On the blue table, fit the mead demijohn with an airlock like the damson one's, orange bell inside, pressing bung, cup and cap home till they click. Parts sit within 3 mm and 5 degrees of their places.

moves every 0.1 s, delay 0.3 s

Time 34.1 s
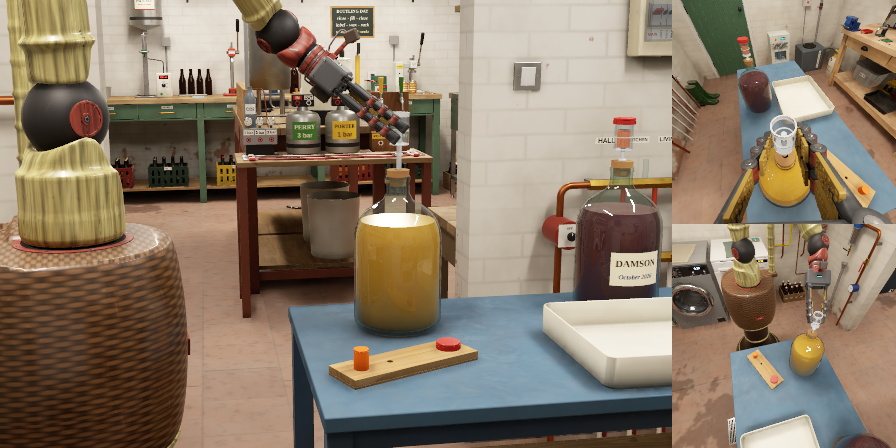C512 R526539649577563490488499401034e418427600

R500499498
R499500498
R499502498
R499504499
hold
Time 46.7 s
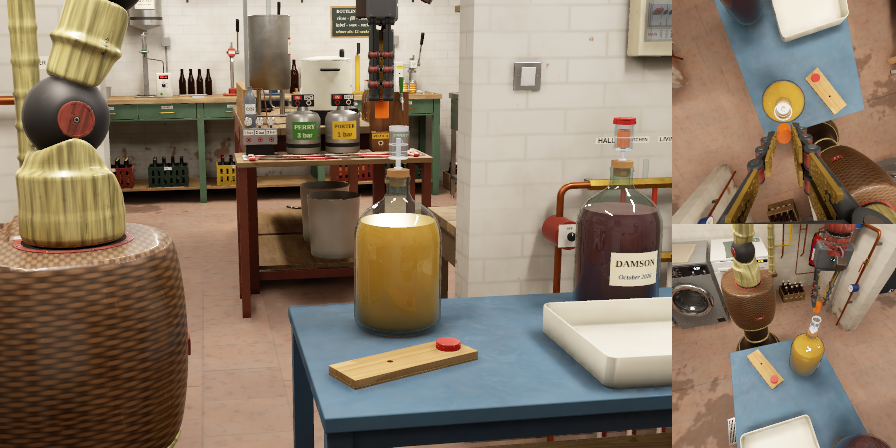C512 R521522650500600500488500401023e433425599

R515503497
R510503497
R504503497
R500507498
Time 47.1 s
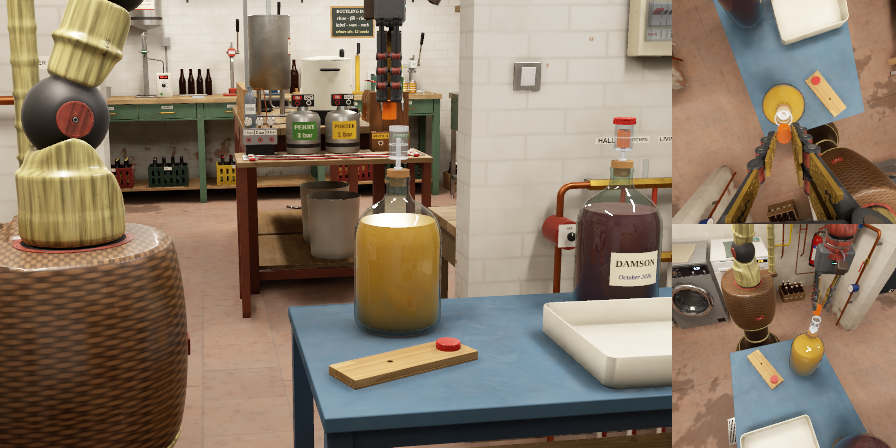C512 R525523649500600500487500401023e437426600

R499512499
R499514499
R499512498
R499510498
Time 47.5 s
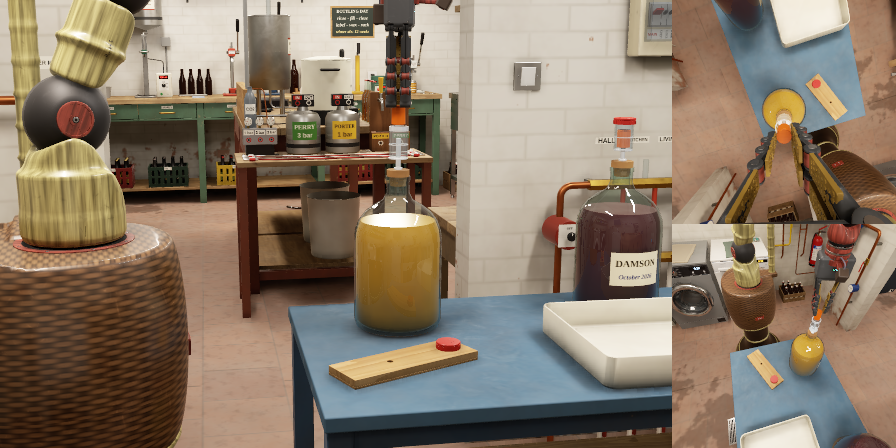C512 R528525649500600500488500401023e440427601

R499508498
R499504499
hold
hold
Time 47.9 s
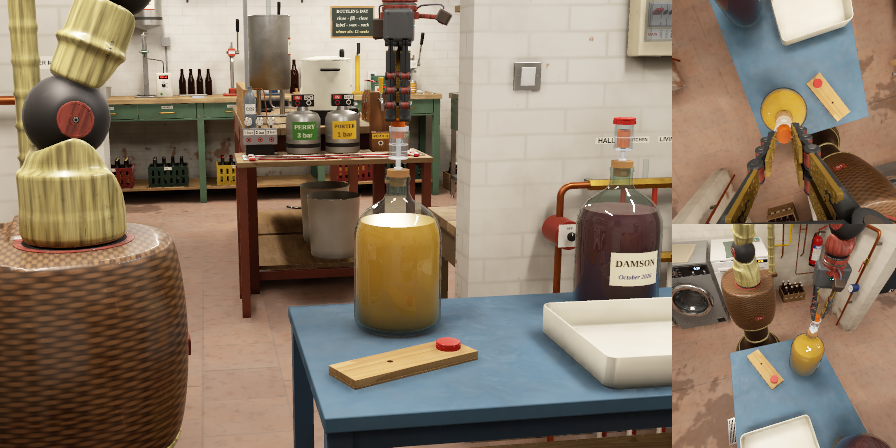C512 R528532649500600500488500401023e441428602

hold
R499498498500500500525
hold
hold
hold
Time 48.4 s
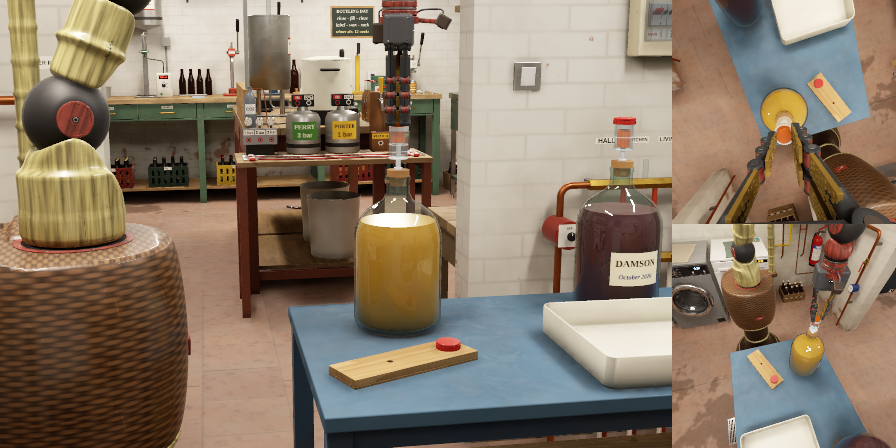C512 R528533649500600500488500401023e442429602

hold
hold
hold
hold
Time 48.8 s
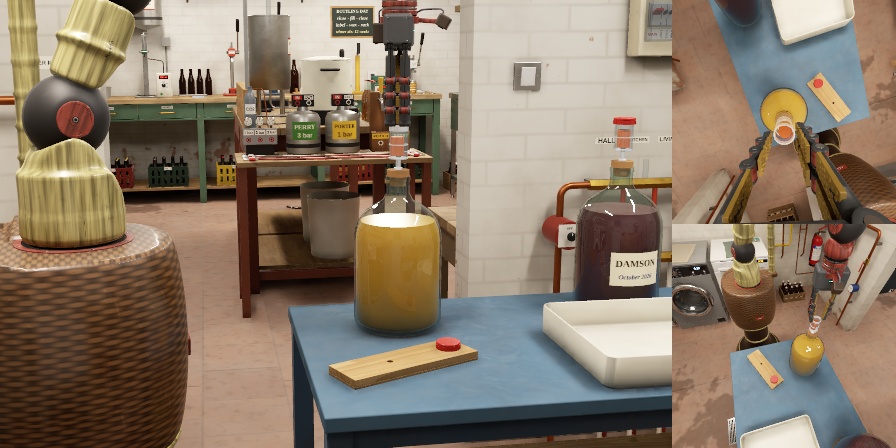C512 R528533649500600500488500401042e442429602

hold
hold
R498497493
R497495487
